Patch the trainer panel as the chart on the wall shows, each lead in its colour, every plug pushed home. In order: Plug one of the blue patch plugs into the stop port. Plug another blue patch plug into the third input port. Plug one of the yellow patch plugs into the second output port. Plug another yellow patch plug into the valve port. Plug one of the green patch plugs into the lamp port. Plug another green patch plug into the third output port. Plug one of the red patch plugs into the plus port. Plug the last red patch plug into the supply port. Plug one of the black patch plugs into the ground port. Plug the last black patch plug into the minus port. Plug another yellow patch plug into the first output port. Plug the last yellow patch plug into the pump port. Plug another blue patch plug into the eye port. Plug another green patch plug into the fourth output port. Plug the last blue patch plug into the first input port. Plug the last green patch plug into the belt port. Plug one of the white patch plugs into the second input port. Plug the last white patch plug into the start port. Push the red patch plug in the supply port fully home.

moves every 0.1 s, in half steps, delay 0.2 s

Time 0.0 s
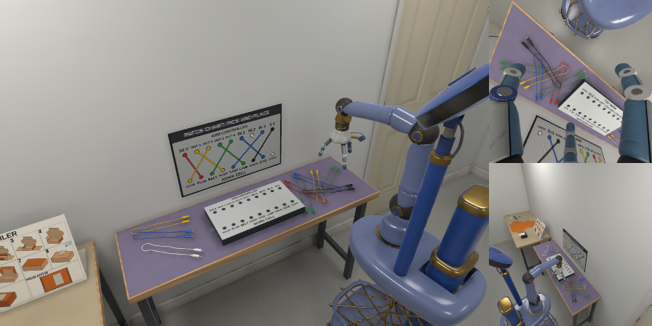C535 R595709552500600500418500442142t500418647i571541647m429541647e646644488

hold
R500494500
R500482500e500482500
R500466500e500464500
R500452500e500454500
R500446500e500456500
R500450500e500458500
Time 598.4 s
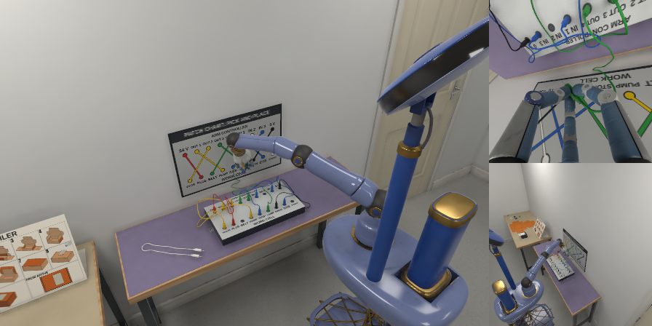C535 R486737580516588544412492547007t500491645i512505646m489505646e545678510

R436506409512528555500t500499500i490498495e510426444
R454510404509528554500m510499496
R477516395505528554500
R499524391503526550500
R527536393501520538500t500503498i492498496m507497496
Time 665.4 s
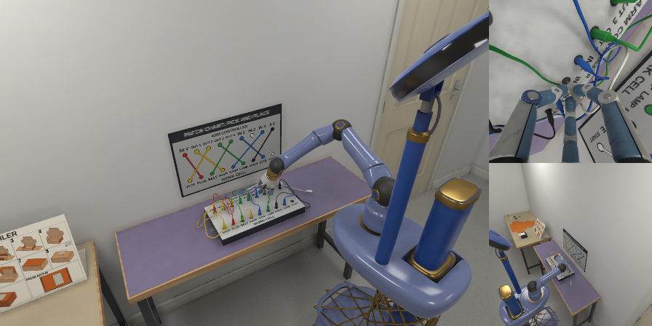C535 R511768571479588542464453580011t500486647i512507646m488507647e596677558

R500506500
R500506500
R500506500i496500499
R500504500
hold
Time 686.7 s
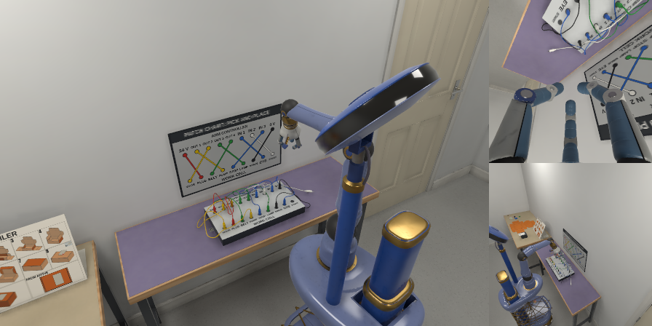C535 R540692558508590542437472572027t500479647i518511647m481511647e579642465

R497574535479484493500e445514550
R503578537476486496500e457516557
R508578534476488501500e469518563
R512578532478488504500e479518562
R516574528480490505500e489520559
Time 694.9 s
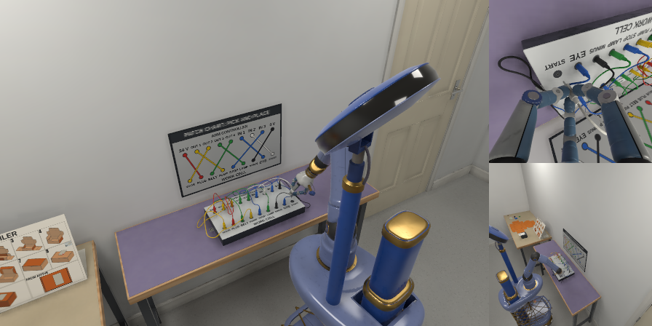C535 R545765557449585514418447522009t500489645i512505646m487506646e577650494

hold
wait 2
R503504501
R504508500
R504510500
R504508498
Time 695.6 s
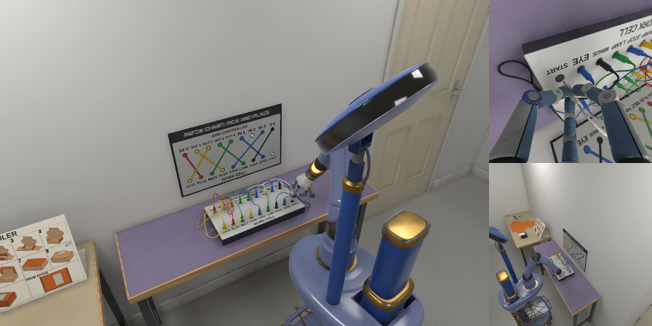C535 R545767557449585514418447522009t500489645i512506646m487506646e578651496

R502508499m509498496
R500508500
R500508500t500502499i493497497m507497497
R500506500
hold
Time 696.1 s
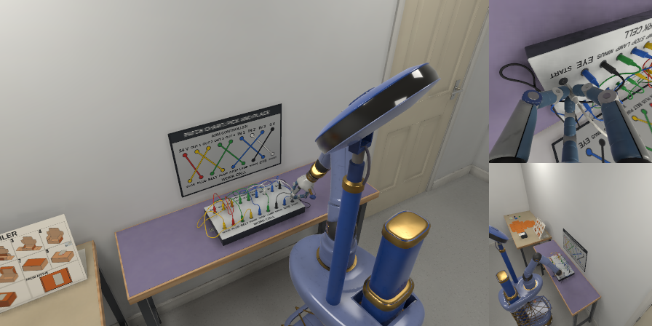C535 R546769557449585514418447522009t500489645i512506646m487506646e578652498

hold
hold
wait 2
R500504500t500504498i490495495m511496495
R500506500i489495494m511495494
R500508500t500504498
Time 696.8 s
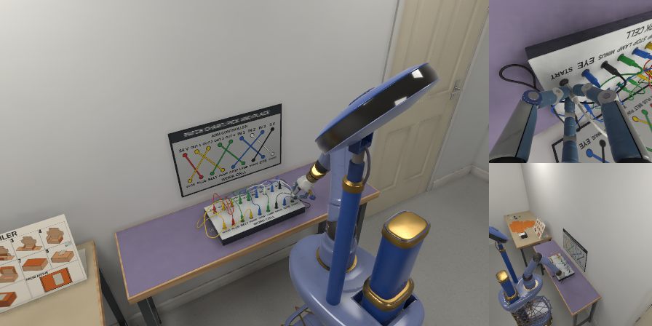C535 R546770557449585514418447522008t500490644i512505646m487506646e578652499

R500510500
hold
Rm511495495
hold
hold
Rt500502499i490496495m510496495
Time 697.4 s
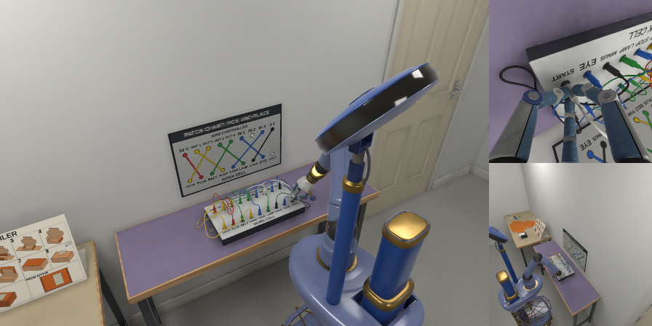C535 R546771557449585514418447522007t500491644i512505645m488505645e579653500

Rt500497501i496500498m504499498
Rt500491502i503504500m497503500
Rt500490502i505505501m495504501
Rt500492502i506505501m495505501
Rm496504501
R497496499497498490500i502501501m498501501
R494490501496492473500
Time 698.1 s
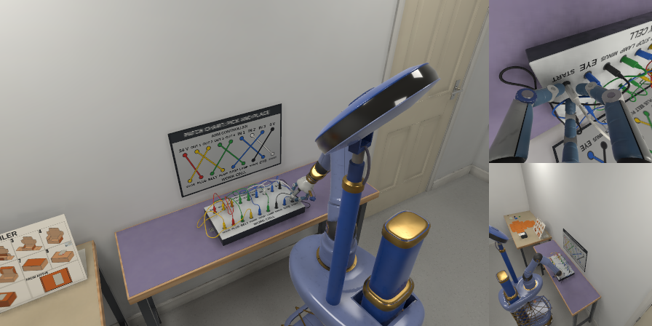C535 R546772557449585514418447522021t500481646i516509646m484509646e579653500

R488486504492486457500i499499500m500499500
R487482504490484449500
R489482505491486451500
R491484504493488454500
R493488504495490462500
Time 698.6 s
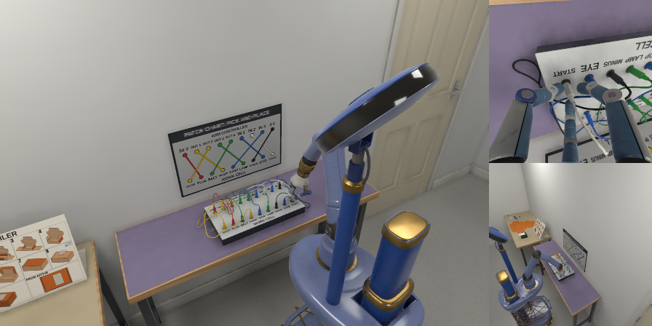C535 R544769557475597505404475516024t500480647i517510647m482510647e569651496

R495492503496492473500
R498496501496496484500
hold
hold
hold
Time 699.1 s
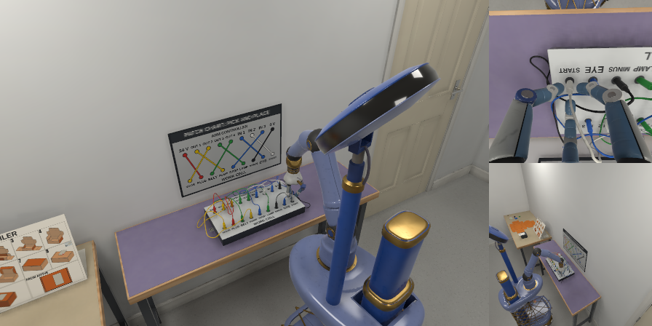C535 R544767557499600500400499510024t500480647i517510647m483510647e558653496

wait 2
R498498501t500505500i496498500m504498500
hold
Rt500505500i496498500m504498500
Rt500505500i495497500m505498500
Rt500505500m504498500
Rt500505500i495497500m504497500
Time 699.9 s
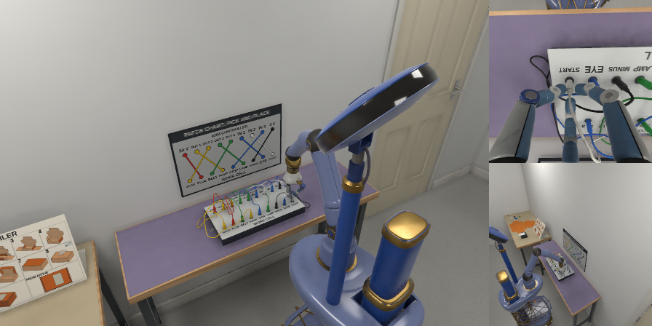C535 R544767557500600500400500510016t500485647i514508647m486508647e558653496

R500502500t500506500i495497500m505497500
Rt500500499i495497500
R500504500t500499499i499500499m505497499
R502506499t500506497i494497496m505497497
R502510499t500512495i488493492m511494493
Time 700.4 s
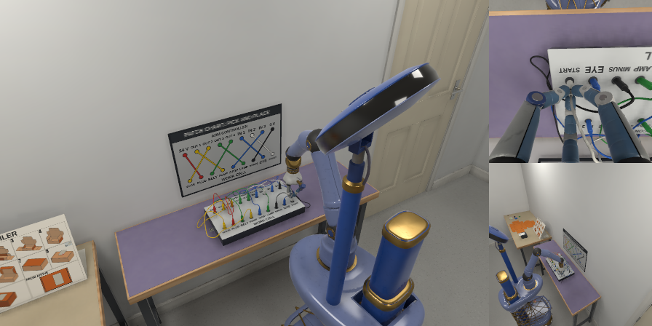C535 R544767557500600500400500510004t500490647i509505648m491505647e558653496

R502514499t500517492i482490488m517491488
R502518499t500516492i481489488m518490488
R500520500
R500518500
hold
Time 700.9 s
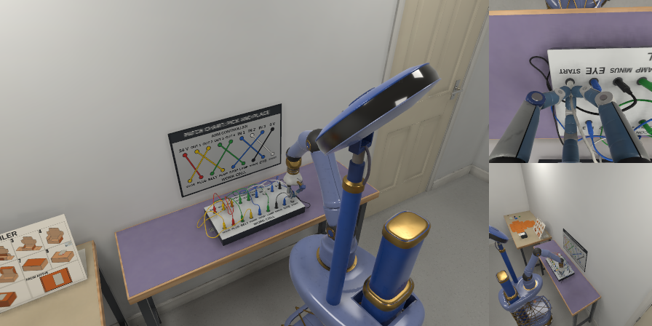C535 R544768557500600500400500510002t500492646i508505646m493505646e558653496

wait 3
R500510500t500512494i484490490m515490490
R500506500t500502497i494496495m505496495
R500504500t500491500i506503499m493503499
R500502500t500488500i510505500m489505500
R500498500t500487501i511506501m488506501
R500490500t500493501m492504502
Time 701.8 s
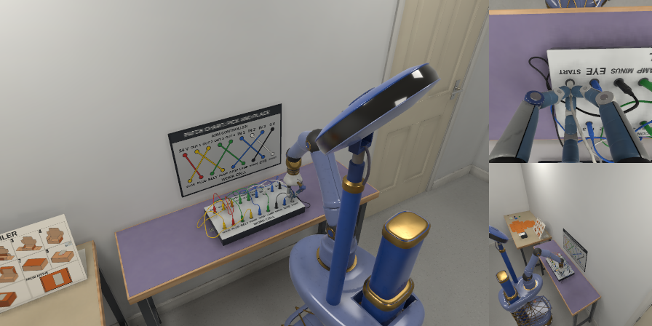C535 R544769557500600500400500510005t500489646i509505645m492505645e558653497

R500480500i503502501m497502501
R500470500t500501500
R500454500t500501500
R500440500
R500418500
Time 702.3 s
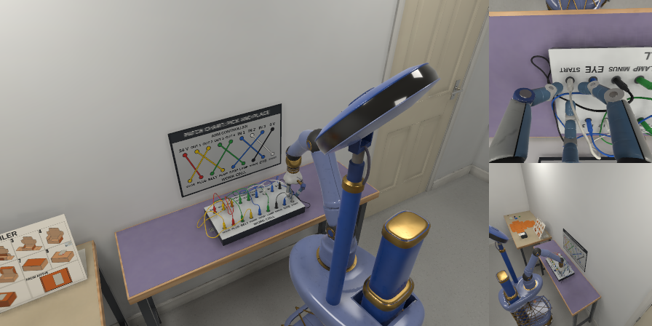C535 R544765557500600500400500510028t500478647i519511647m481511647e558652495

R501402497
R506394486
R512394471
R522400451
R529406434
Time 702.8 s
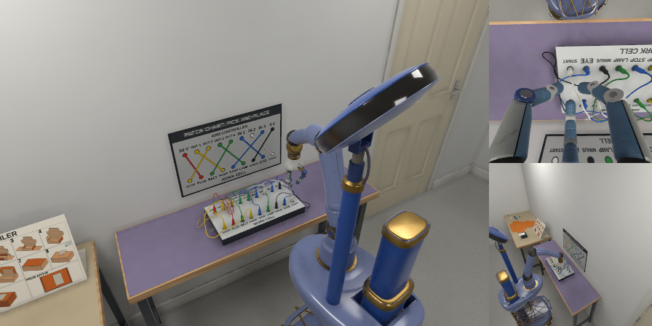C535 R545743556500600501400500510027t500479647i519511647m481511647e564647484

R533424428
R531444433
R525462443
R520474454
R511486472
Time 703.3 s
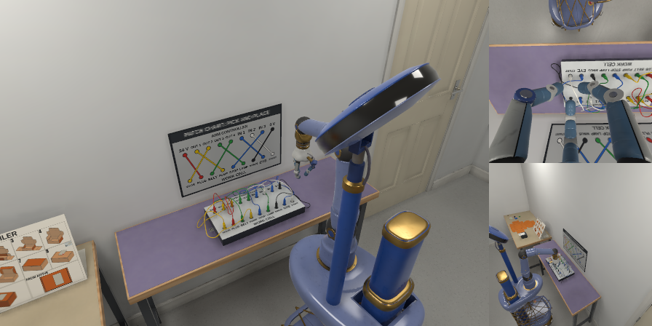C535 R552721540499600501400499510027t500479647i519511647m481511647e576642464

R504496491
hold
hold
hold
R466512504t500502499i497498499m503498499
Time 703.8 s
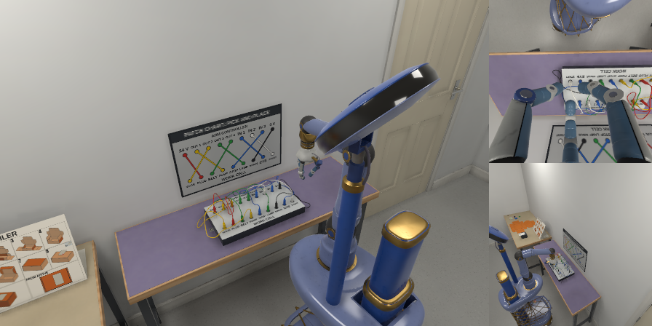C535 R555718534500600500400500510027t500479647i519511647m481511647e580642458

R430524508t500506498i493496497m507496497
R399532513t500502499i497498499m502499499
R384534514t500504499i495497498m505497498
R375536514t500498501i503501501m497502501
R370534514
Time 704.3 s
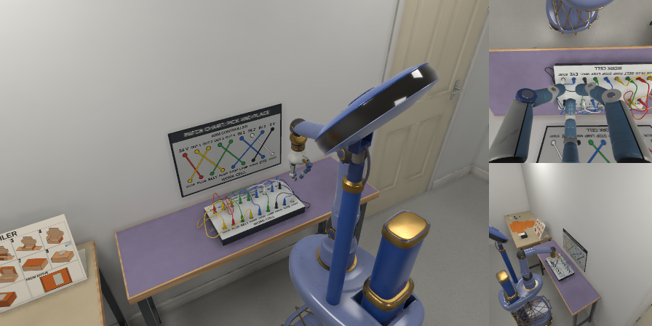C535 R545721535500600500400500510019t500482645i515509645m485509645e575642463

R373532514m497502502
R375530514
R373530514e422528546
R371530515e417536544
R371530515
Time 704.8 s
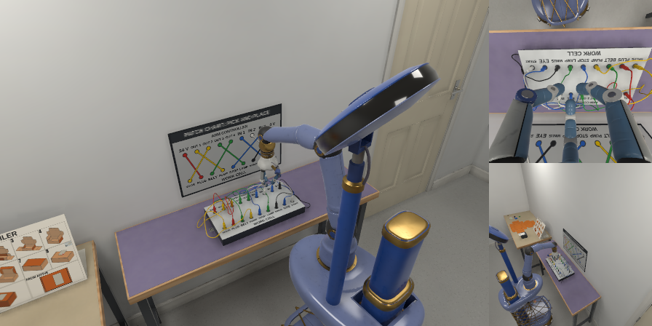C535 R509731539501600500400501510023t500481646i517509646m483510647e559646479

R373530514
R375532514
R376536515
R377544514
R381552513
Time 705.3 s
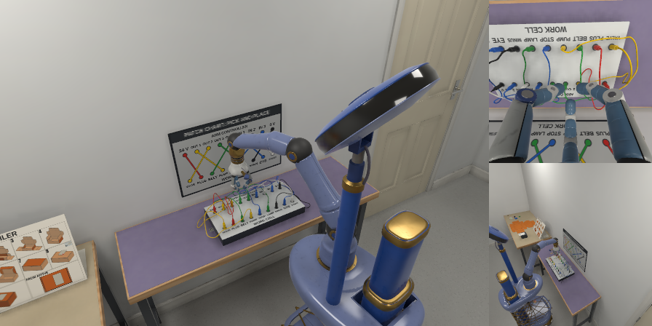C535 R476739542501600499400501510023t500481646i517509646m483510647e536659491

R394570511
R411584511
R442586509
R470578506504500503500
R488560504
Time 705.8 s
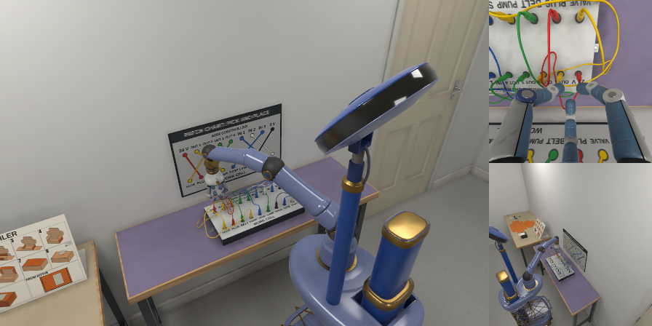C535 R448755545501600499400501510023t500481646i517509646m483510647e514686500

R496542502
R499524503
Rt500499501
hold
R500500500
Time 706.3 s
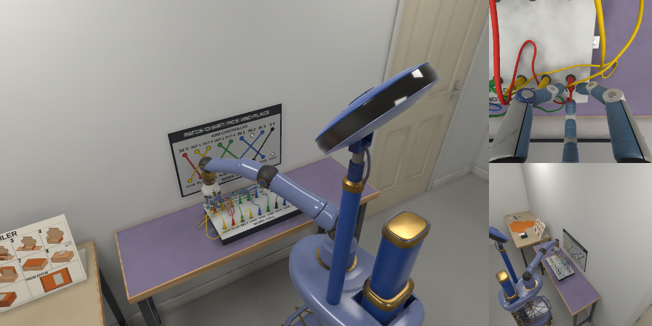C535 R444769546500600501400500510023t500480646i517509646m483510647e511694501

Rm499500500
hold
Rt500501500
hold
R500500500
R503498492t500501499
R504496485
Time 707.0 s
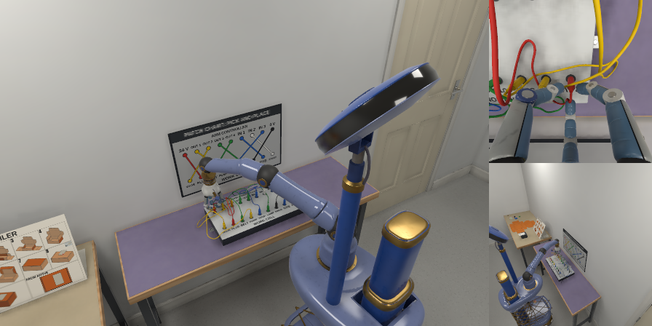C535 R444769546500600501400500510024t500480647i517509646m483510647e511693501

R503496487
Rm501500500
R500500500
Rm502499499
hold
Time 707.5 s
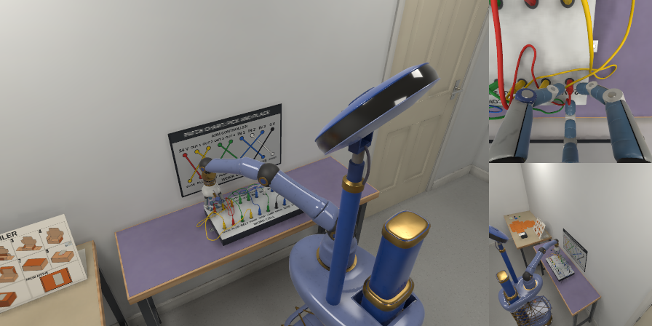C535 R444768544500600501400500510024t500481646i517509646m481511647e511691500

Rm502499499
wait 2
R500498500t500504501i497499501m505497500
Rt500504500m504498500
R500498500t500505500i496498500m505497500
Rt500506500i495497500m505497500
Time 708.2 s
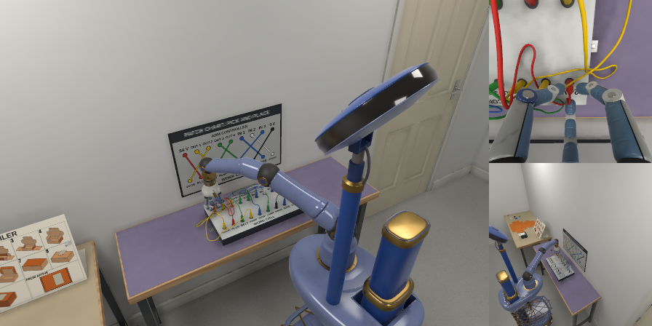C535 R444768544500600501400500510021t500482647i516509647m483509647e511691500

Ri495497500m506497500
Rt500506499i495497500m506497499
R500502500t500507499i495497500m507496499
Rt500507499i495497500m507496499
R500502500t500502499i499500499m507496499
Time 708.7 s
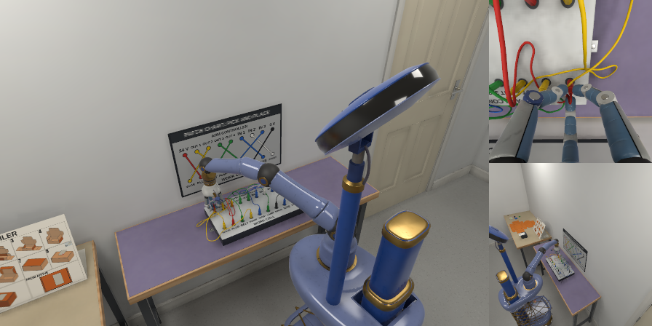C535 R444768544500600501400500510009t500487648i510506647m488507648e511691500

R500506500m507496499
R502508499m508496498
R502510499t500504498i497498498m505498497
R499514498t500509496i491494496m510495494
R499516498m509495494
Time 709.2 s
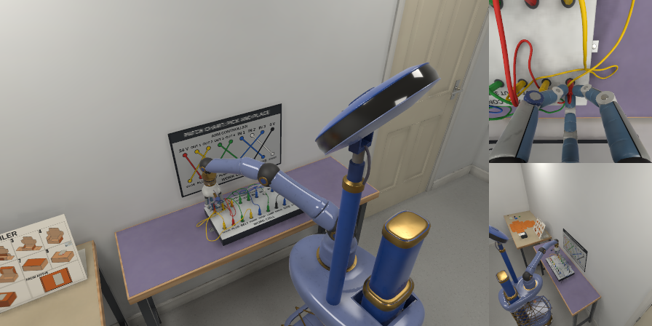C535 R444768544500600501400500510005t500487648i510506647m494503648e511690500

hold
Ri492495496
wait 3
R500510500t500507497i494496497m507496496
R500508500t500501498i500500498m500501498
R499506498t500493499i507504500m491506499
R499502498t500491499i509505500m488507499
R500498500t500491500i510505501m488507500
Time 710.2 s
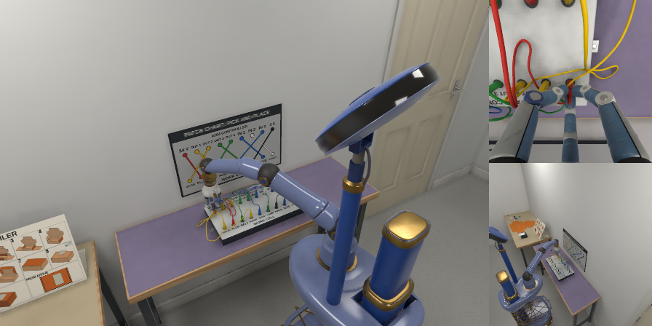C535 R444769544500600501400500510004t500488647i509506647m493503647e511691500

R502490499t500494500i506503500m493504500
R502480499t500498500i502501500m498502500
R500468500t500501500
R500454500
R500440500
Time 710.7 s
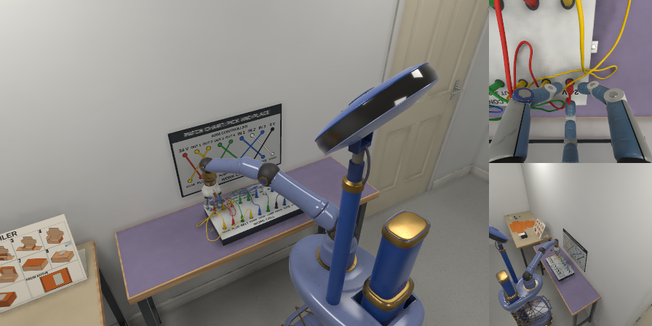C535 R444767543500600501400500510028t500477646i519511646m481511646e512690500

R500418500
R501402497
R506394486
R514394470
R524398450
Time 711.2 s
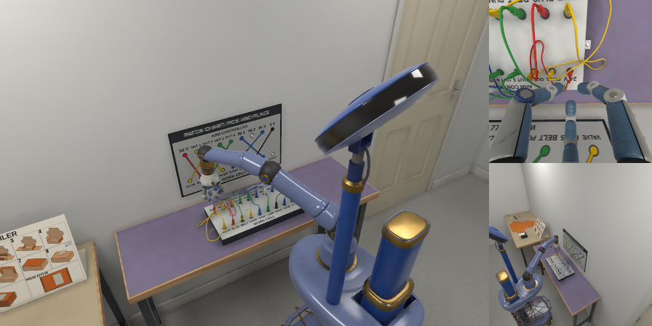C535 R444752544500600501400500510027t500479646i518511646m481511646e513687499

R531406433
R533424428
R530444431
R525462443
R520472454
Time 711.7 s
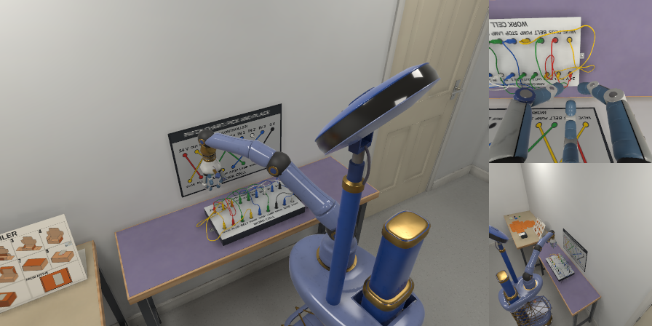C535 R450726532499600501400499510027t500479646i518511646m481511646e521670490

R512486474
R504496491
hold
R500500500
hold
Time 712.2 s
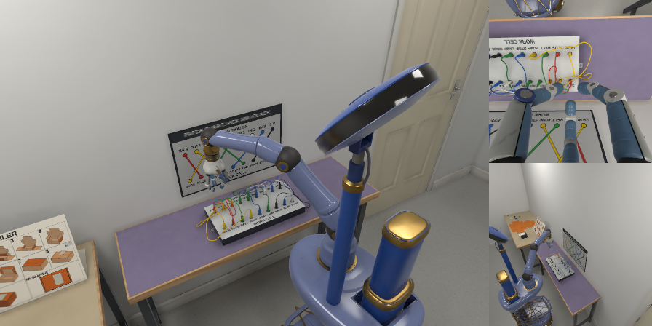C535 R455718521500600501400500510027t500479646i518511646m481511646e527662483

hold
hold
hold
hold
hold
